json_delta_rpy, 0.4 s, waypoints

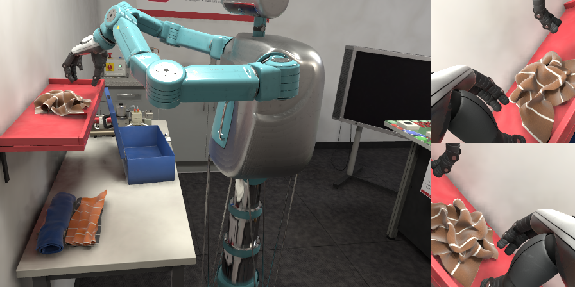R 546 -214 501, 13 3 -99, 97 18 14, 49, tips 15 15 125, 21 79 126, 4 79 125. L 550 -29 500, 13 -5 -99, -92 36 -14, 50, tips 15 -14 124, 21 -79 125, 4 -79 125. Base. Camera 405 1156 768, -21 -90 -37, -98 20 6

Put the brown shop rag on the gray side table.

{"right": {"position": {"x": 19.9, "y": 1.8, "z": -22.2}, "rotation": {"roll": -0.5, "pitch": 2.7, "yaw": 0.0}, "grip": 0.39, "thumb": {"thumb_x": 0.3, "thumb_y": 11.0, "thumb_z": -1.3}, "index": {"index_x": 0.0, "index_y": -7.3, "index_z": -0.2}, "middle": {"middle_x": 0.0, "middle_y": -4.4, "middle_z": -0.2}}, "left": {"position": {"x": 19.6, "y": -8.5, "z": -22.4}, "rotation": {"roll": 0.7, "pitch": 2.5, "yaw": 3.7}, "grip": 0.40, "thumb": {"thumb_x": 0.1, "thumb_y": -10.1, "thumb_z": -1.1}, "index": {"index_x": 0.0, "index_y": 6.6, "index_z": -1.0}, "middle": {"middle_x": 0.0, "middle_y": 4.4, "middle_z": -1.2}}}
